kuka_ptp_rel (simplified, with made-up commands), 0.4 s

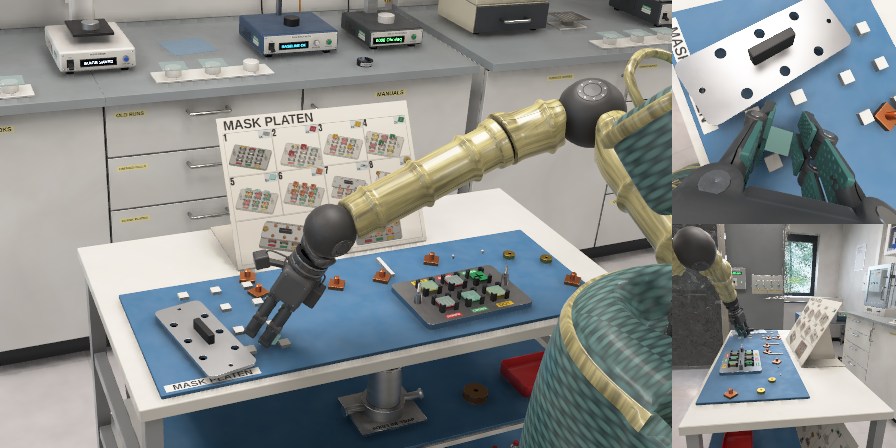R joints 112 12 67 105 -95 -48 -129, 702 221 38, 31 34 -89, 72 -69 -2, 29. Torso joints 572. Camera -551 823 963, 77 -45 -46, -48 -88 6

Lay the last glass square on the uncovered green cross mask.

PTP_REL {A1 1.50, A2 1.05, A3 0.32, A4 0.91, A5 0.94, A6 -0.93, A7 1.17}
GRIP(20.2)
